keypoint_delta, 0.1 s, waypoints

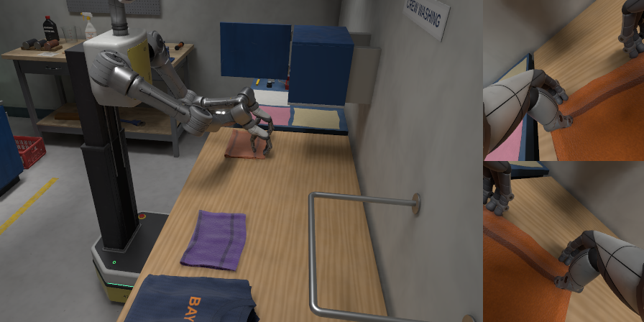R 101 921 1670, -5 100 0, 100 5 -8, 34, tips 15 26 134, 24 76 136, 6 76 135, -11 76 132. L 124 920 1858, -6 100 0, -99 -6 10, 34, tips 14 -25 134, 24 -76 135, 7 -76 135, -11 -76 132. Base. Camera 1749, 0 51 86, 100 -1 0

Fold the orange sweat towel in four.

R493512500502501501502499501t500499501i500500500m500499500r500499500 L497512500505501499505499499t500501500i500500500m500500500r500500500 B501500500
